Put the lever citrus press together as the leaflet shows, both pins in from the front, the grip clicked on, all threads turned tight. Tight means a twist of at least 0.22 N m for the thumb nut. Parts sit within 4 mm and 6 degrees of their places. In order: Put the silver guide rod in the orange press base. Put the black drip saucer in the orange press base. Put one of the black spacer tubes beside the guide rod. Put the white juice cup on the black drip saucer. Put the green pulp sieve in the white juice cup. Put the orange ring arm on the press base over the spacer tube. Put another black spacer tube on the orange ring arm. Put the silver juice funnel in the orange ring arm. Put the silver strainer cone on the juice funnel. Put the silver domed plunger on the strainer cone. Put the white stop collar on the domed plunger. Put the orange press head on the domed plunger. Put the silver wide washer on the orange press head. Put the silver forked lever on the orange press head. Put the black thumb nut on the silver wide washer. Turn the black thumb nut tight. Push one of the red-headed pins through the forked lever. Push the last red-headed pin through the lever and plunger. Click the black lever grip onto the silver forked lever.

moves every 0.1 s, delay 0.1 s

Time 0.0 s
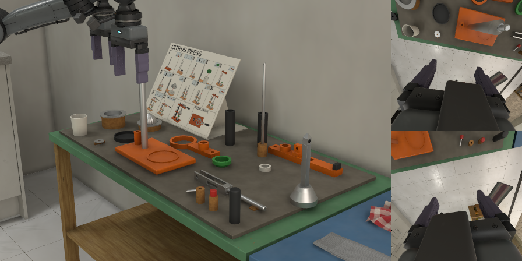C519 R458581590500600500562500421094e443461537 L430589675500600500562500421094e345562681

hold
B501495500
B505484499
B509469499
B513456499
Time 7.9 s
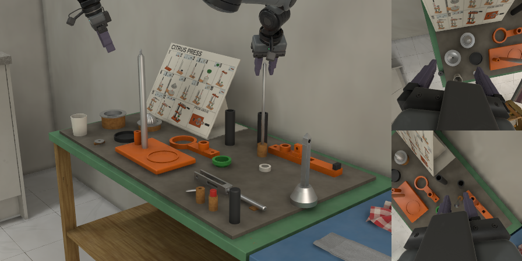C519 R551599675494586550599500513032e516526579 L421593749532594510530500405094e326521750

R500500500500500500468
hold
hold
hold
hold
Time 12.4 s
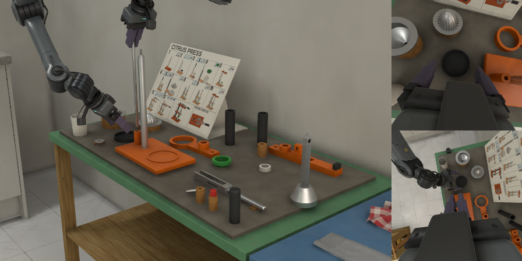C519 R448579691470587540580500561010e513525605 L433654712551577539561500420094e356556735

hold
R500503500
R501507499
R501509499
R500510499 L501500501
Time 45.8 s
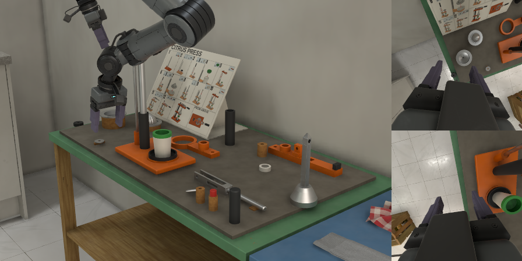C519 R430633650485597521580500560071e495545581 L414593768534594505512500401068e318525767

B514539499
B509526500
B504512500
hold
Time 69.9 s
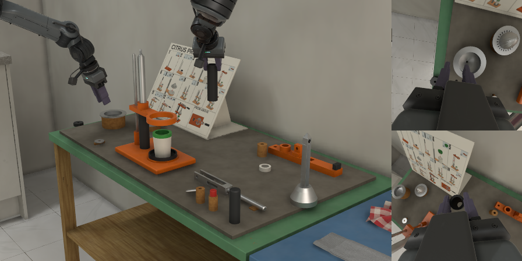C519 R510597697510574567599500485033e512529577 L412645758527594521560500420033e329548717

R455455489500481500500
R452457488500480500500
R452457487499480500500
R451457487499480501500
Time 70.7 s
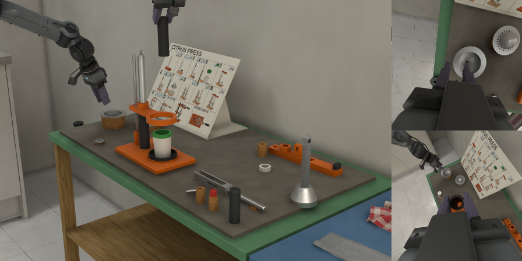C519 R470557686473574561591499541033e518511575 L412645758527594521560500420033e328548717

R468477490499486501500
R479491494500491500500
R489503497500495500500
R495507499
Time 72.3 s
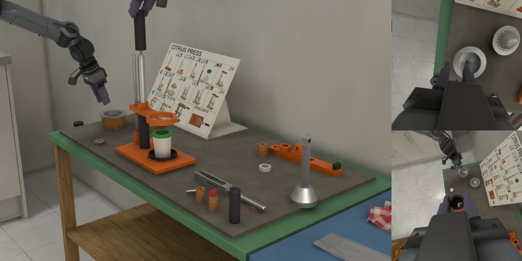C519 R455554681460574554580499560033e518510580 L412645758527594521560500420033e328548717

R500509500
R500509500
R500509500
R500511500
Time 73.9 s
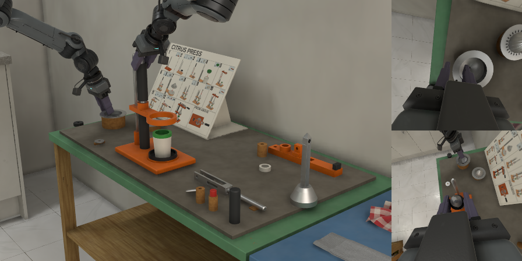C519 R455595681460574554580500560033e511531576 L415656760527594521560500420033e336553715

hold
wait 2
R500500500500500500512 L500501500500500500468
hold
L500500500
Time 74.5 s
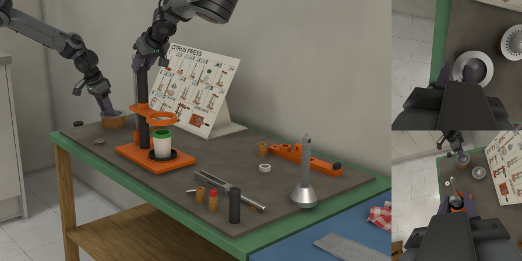C519 R455596682459574554580499560033e510532575 L414656760527594521560500420033e336553715

hold
hold
hold
R500500499 L500499500
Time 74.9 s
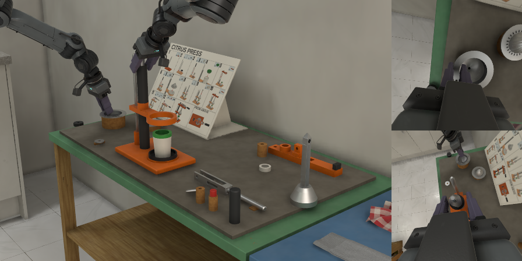C519 R455596682459574554580499560045e511532575 L414656760527594521560500420018e336553715

R502496496 L500494500
R506490492e506490493 L500487500
R513480485500501500500 L500480500
R521475477499503499500 L501475500
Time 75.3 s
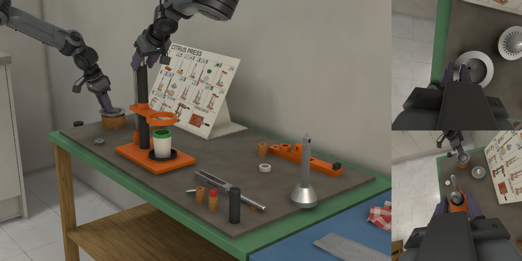C519 R457593679460574554580499560045e512530574 L414652760527594521560501420018e335552715

R531484469498508499500 L505473496499503499500
R541495464497514499500 L511472492498507498500
R546503461496517498500 L523473482497516495500
R547507461495519498500e498486453 L536475472495524492500
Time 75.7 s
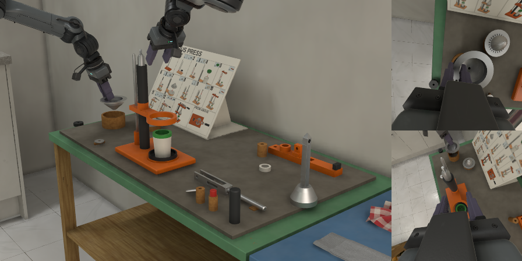C519 R472587664470576557588500547045e515523557 L418640757531594517554498416018e331548718

R547508461495520498500e495485456 L544476466492527493500
R547508461495520498500e492487459 L546477464491527495500
R547509461495519499500e491486463 L547477464490527496500
R547509461495519500500e491485466 L546479463489527499500
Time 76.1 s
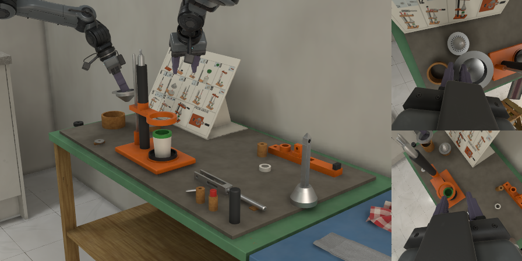C519 R493591647490581557598500518045e513517537 L437630742541591492515484402018e338548722

R548508461495520500500 L546479463490526501500
R547508460495520500500 L546480462490526503500e568489515
R546508459495519500500 L544481461491526505500e574475517
R546508460495519500500 L543481463493525506500e579467511
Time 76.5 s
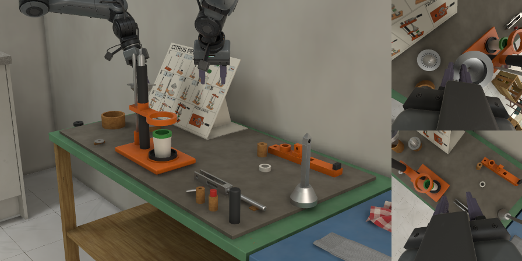C519 R513594629506586551599500488045e508511523 L456621725530588463477469408018e364547727

R546508460495519501500 L541483462495525506500e583464500
R546508459495519502500 L539485461497526506500e587461487
R545507460495519502500 L536486460499526506500e586460473
R544507460496519502500 L533487460501525505500e581462457
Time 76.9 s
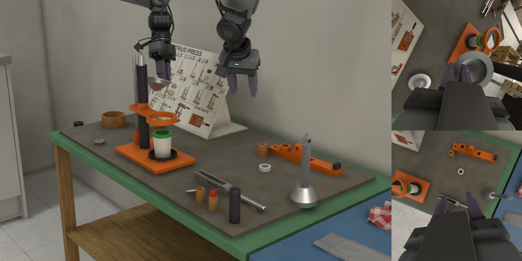C519 R534598611518589541592500460045e504506516 L474614707504587450446460426018e400532727

R543508460496519502500 L530489458504526502500e568466450
R543508459495519502500 L526491454506527499500e550472453
R542509461496519503500 L517495450507527494500e524482477
R540510465497518503500 L508498448507526489500e503487501
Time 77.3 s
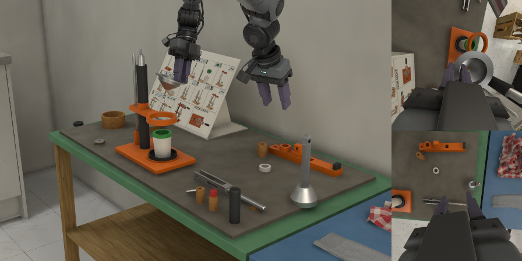C519 R553601593525592529576500435045e503504514 L487610687485590459421464450018e430517707

R529516478498512502500 L497501450504523484500e489494520
R519520491499506501500 L491502454501519482500
R510519499499503500500 L487504463499515483500
R505513502 L488508472498511486500
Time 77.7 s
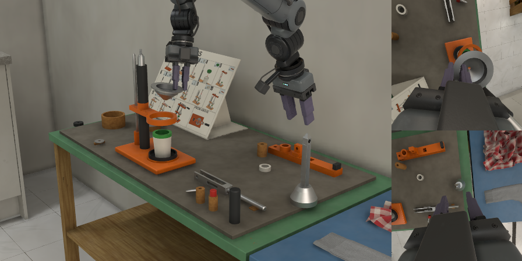C519 R565609584526594523564501424045e505507517 L485610666495595468403488479018e427514713

R503508501 L492510483498506491500
R501505501 L496510492499503496500
R501502501 L499507497
R501501501 L500505500
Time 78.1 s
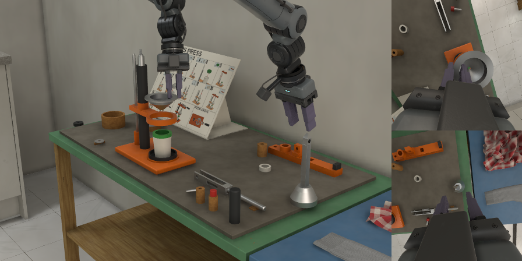C519 R566612585526594522564500423045e506509519 L482615660503594467401499488018e422518717

hold
L500501500
hold
L500500500
hold
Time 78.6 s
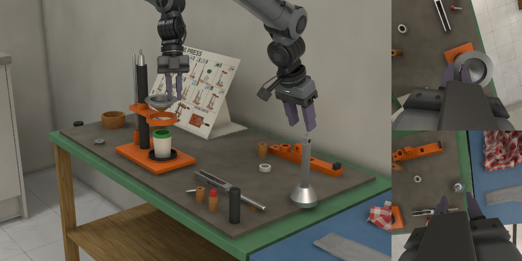C519 R566612585527594522564500423045e506510520 L482616660503594467401499488018e422519717

hold
L500503500
L500507500
L499509500
L500509501
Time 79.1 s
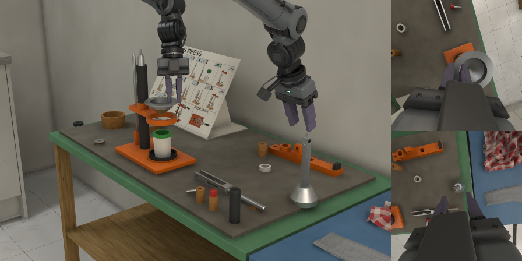C519 R566612585527594522564500423045e506510520 L482619660503594467401499488018e422520716

L500509501
L500508500
L500509500
L500509500
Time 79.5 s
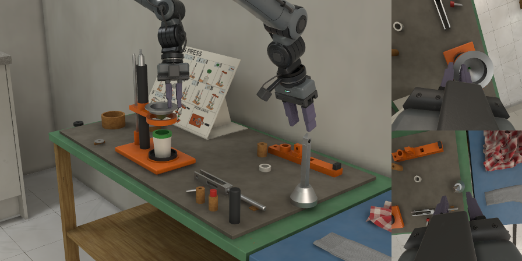C519 R566612585527594522564500423045e506510520 L482623660503594467401499488018e422523714

L500511500
L500512500
L499510500
L500506500
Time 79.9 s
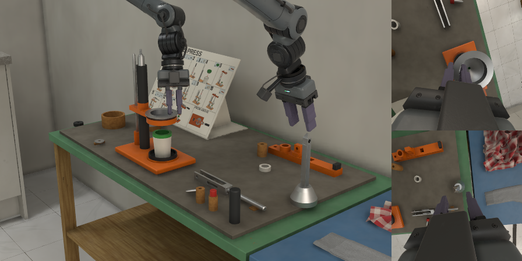C519 R566612585527594522564500423045e506510520 L482627660503594467401499488018e422525713

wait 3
L500500500500500500540
L500500500500500500540
L500500500500500500540
L500500500500500500540
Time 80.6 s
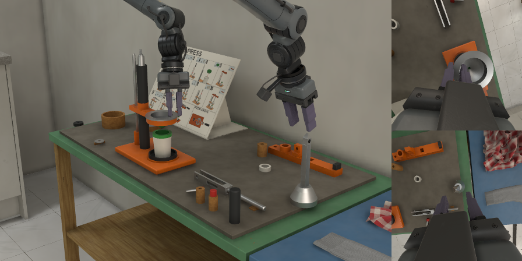C519 R566612585527594522564500423045e506510520 L482629660504594467401499488018e422526712

L500500500500500500540
L500500500500500500532
hold
hold
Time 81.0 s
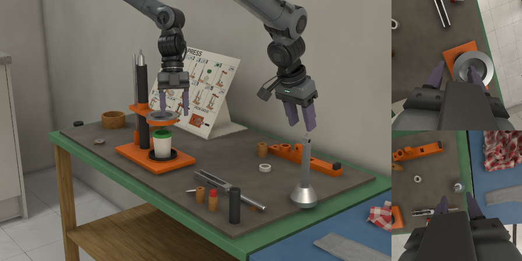C519 R566612585527594522564500423045e506510520 L482629660504594467401500488058e422526712

hold
hold
L499496502
L499490504
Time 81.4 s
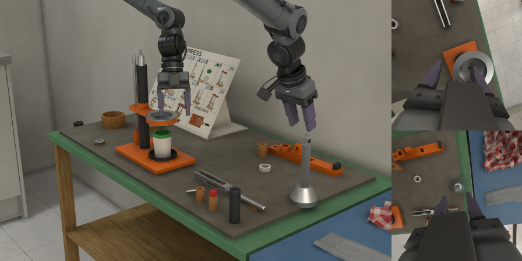C519 R566612585527594522564500423045e506510520 L482629660504594467401500488070e422526712

L500481511500499500500
L500471522500497500500
L498477537500492500500
L499495551500486500500e479492524
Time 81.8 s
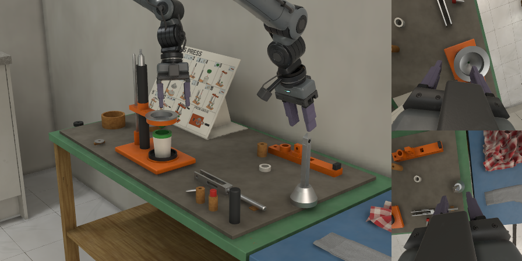C519 R566612585527594522564500423045e506510520 L482620665505594467401500485070e420521718

L497510558500483500500
L496513561500481500500
L490515561500480500500
L484516559500479500500
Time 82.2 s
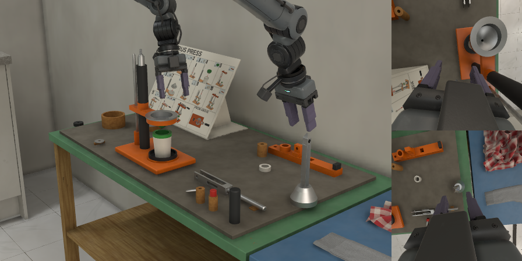C519 R566612585527594522564500423045e506510520 L481621689513594469408500462070e409520728

L479516557500479500500
L474515555500479500500e463504516
L470515552500479499500e461502515
L465516550500479499500e459503513
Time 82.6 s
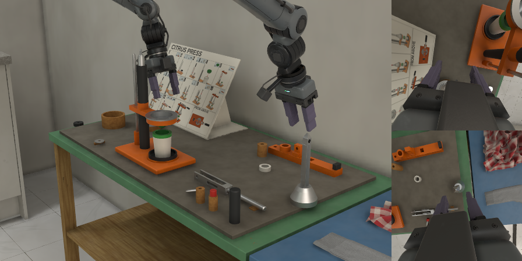C519 R566612585527594522564500423045e506510520 L472628715522594475425500434070e394523735

L463515548500479500500
L463515548500479500500
L471518540500482499500
L483524526501488500500
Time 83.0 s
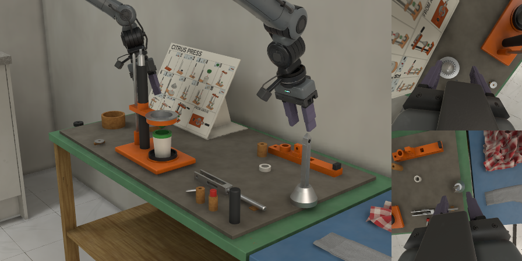C519 R566612585527594522564500423045e506509520 L456635737529594483450500413070e377525740

L495524513501493500500
L502518503
L503511500
L502507499500500500500
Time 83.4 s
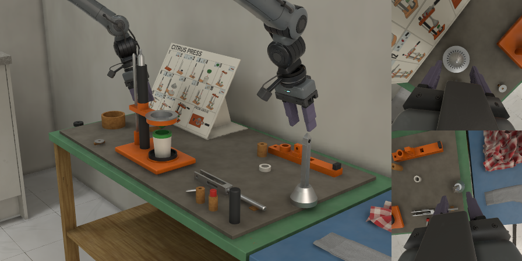C519 R566612585527594522564500423045e506509520 L452644744531594487461500408070e376530737

L501504499
L501502499
hold
hold
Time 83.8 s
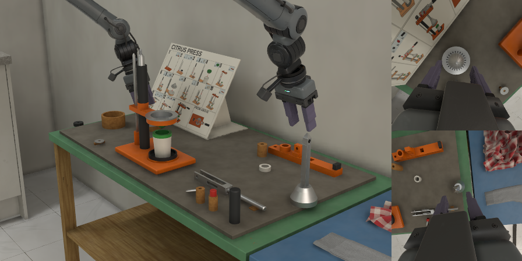C519 R566612585527594522564500423045e506509520 L453647744531594487461500408070e377531736

hold
hold
L501504500
L503509499
L505515497
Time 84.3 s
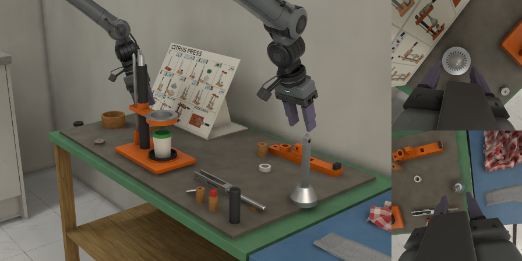C519 R566612585527594522564500423045e506509520 L453648744531594487461500408070e378532736

L506520496
L506520497
L506515498
L504511499
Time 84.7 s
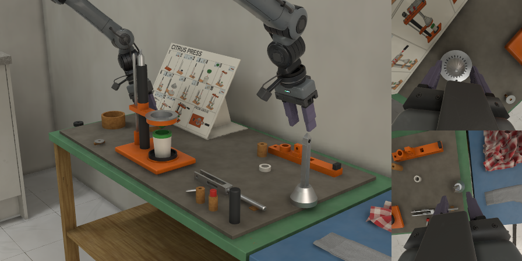C519 R566612585527594522564500423045e506509520 L456656743531594487461500408070e384537731

L502509499
L501505499
hold
hold
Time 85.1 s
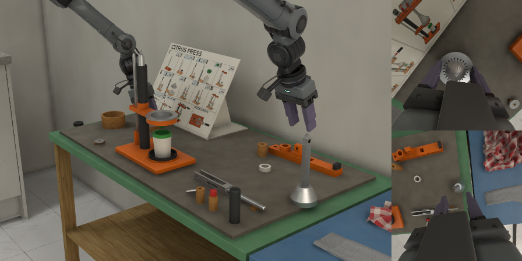C519 R566612585527594522564500423045e506509520 L457659742531594487461500408070e387540728

L500500500500500500460
L501500500500500500460
L501500500500500500460
hold
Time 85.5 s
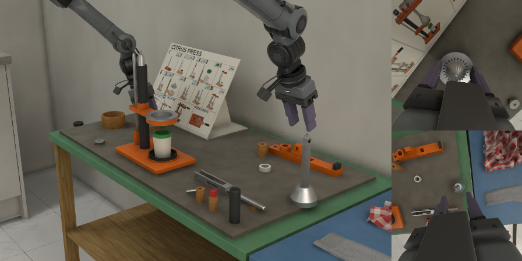C519 R566612585527594522564500423045e506509520 L457659742531594487461500408070e387540728

hold
L500500500500500500460
L500500500500500500490
L500500500500500500490
L500499500500500500490
L500493500
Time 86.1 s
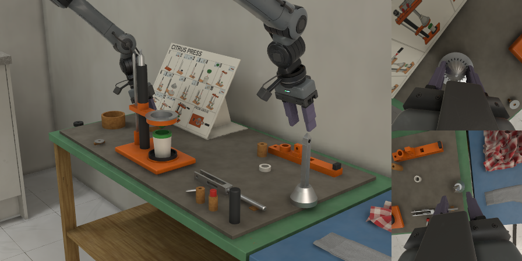C519 R566612585527594522564500423045e506509520 L457659742531594487461500408051e387540728

L501485499500501500500
L506475492500504500500e494482515
L512468481500508500500
L521468467500514500500
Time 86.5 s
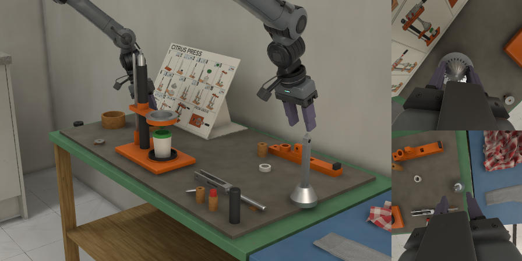C519 R566612585526594522564500423045e506510520 L458653741531594486459500409051e385535732

L527473457499519501500
L530475452499521501500
L530475454500520500500
L530475455500519500500e533487491
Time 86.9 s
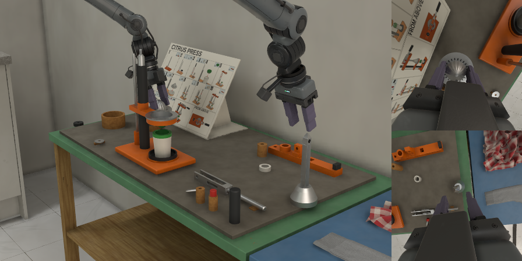C519 R566612585527594522564500423045e506510520 L469640723526594479436500423051e391529733

L531476454500519500500e538487487
L533476454500519500500
L530477453499519500500
L523476451499519500500
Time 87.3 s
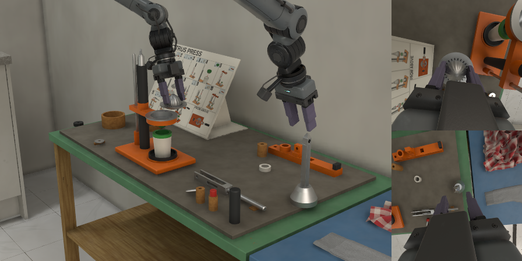C519 R566612585527594522564500423045e506509520 L482629703519594472417500445051e407524728

L515477448500518500500
L500479447500517501500
L486481446500515501500e510490496
L475484451500512500500e501493503
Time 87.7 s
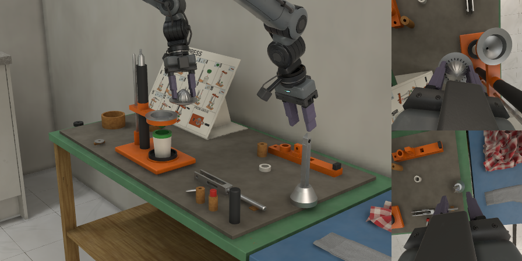C519 R566612585527594522564500423045e506509520 L488620680509594468405499470051e418519720

L468488456500510500500e496498505
L470495466499507500500e495502504
L477503475499505500500
L487507486
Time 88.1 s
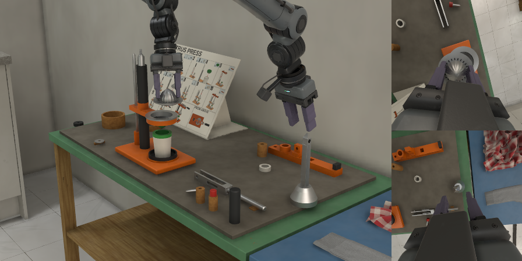C519 R566612585527594522564500423045e506510520 L476615661505594467401500485051e418518722

L494509494
L498507499
L500505500
hold
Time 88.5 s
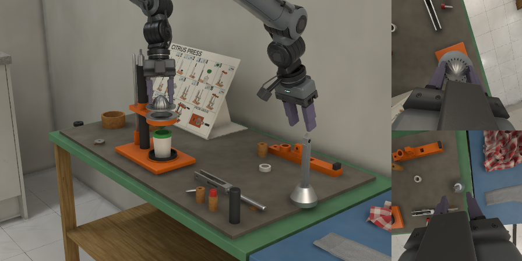C519 R566612585527594522564500423045e506510520 L472618657504594466401499487051e417521721

L500501500
hold
hold
hold
R502506502500499500493 L500503501
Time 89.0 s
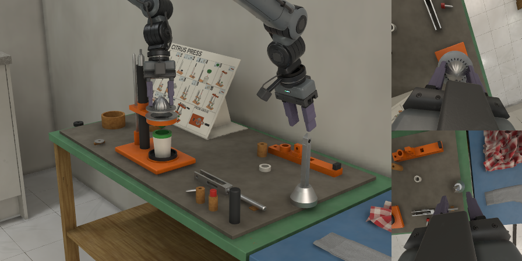C519 R566612585527594522564500423045e506510520 L472619657504594467401499487051e417521721

R504514503500498500500 L500506501
R505520505500498500500 L500508500
R506523506 L501508500
R506523505500499500500 L501507500501500500500
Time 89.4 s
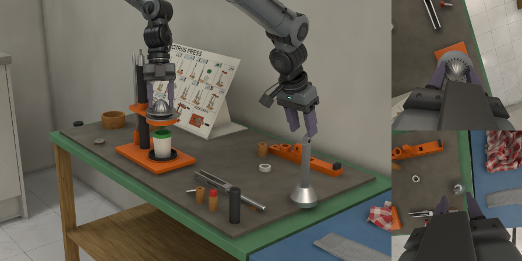C519 R568617586526594523566500425045e507513523 L472622657504594466401499487051e417522720

R506521505 L500505500
R505516504 L500503500
R503512503
R502506501
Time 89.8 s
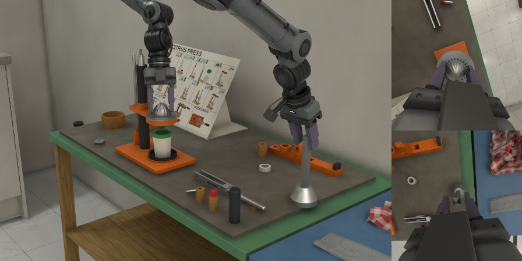C519 R570627589525594523567500425038e509518529 L472624657504594467401499487051e417524719

hold
hold
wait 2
R500500500500500500462 L500500500500500500512
hold
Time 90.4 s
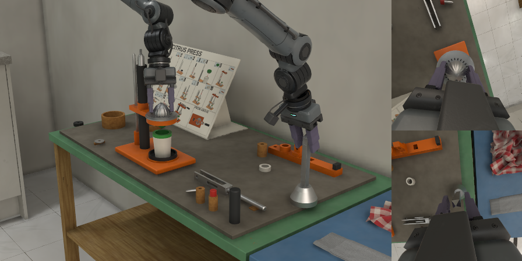C519 R571628589526594523567500425038e509519530 L472624657504594467401500487051e417524719

hold
hold
hold
hold
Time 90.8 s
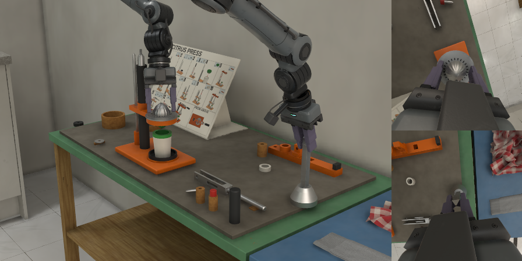C519 R571627589526594524567500425017e509519530 L472624657504594467401500487063e417524719

L499499500
L499494502
R499502500 L500487506
R498496500 L501474512
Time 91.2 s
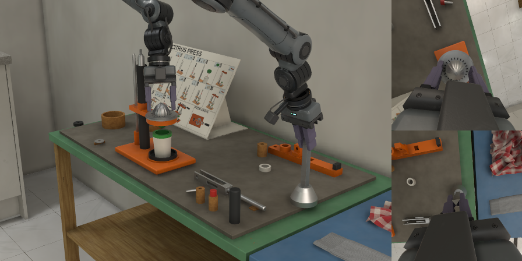C519 R571627589526594524567500425016e509519530 L472622657504594467401500487063e417523720

R496488502499499501500 L505465518
R489476511500495500500 L521471527
R478468519500489499500 L535481536499499501500e512481497
R465469525500484500500e499483488 L536488543499498501500e512483495
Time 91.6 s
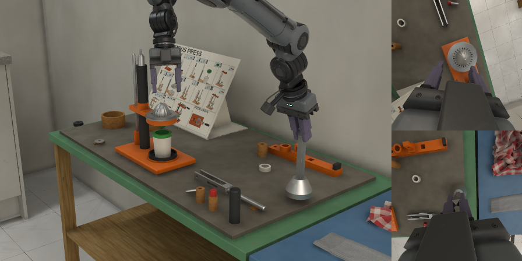C519 R567620592524594524571500429016e509516528 L478610667504594467401500487063e416516724

R456473532501481500500e500486492 L529491550500497500500e507487498
R452475536501480500500e500491496 L512491554500497499500e497489508
R451475535500479500500e501494499 L496491556500497499500
R452475536501479501500e504495505 L480492553
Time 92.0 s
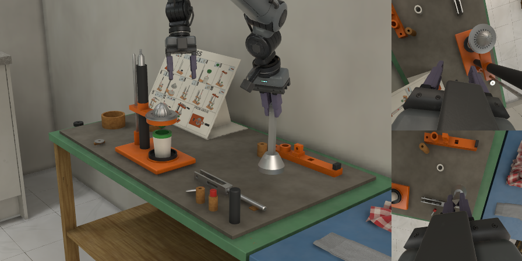C519 R547608606517594530588499452016e508511524 L487606690505594466401499483063e418509724

R452475536501479501500 L468492548500498500500
R451475535500479500500 L460492543500497500500
R451475535500479500500 L455492538500497500500
R452475535501479500500 L450492532500498500500
